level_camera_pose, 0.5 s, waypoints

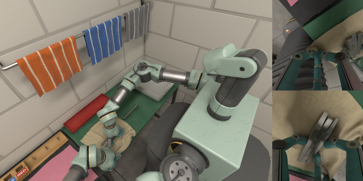R -152 797 392, -1 100 0, 79 0 -61, 44, tips 0 -36 136, 20 14 131, -25 14 133. L -131 776 266, 27 93 26, -77 4 64, 0, tips 0 9 144, 5 -3 142, -5 -3 141. Base. Camera 1625, -2 72 70, 100 3 0
R462699348499600500579500439044t500500500i500500500m500500500 L467694317527593526423504564000t500500500i500500500m500500500 B500500500

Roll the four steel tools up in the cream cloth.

R462700348500600500579500439029t500510496i498493498m500495499 L467694316527593526423504564027t500477483i473515475m526515475
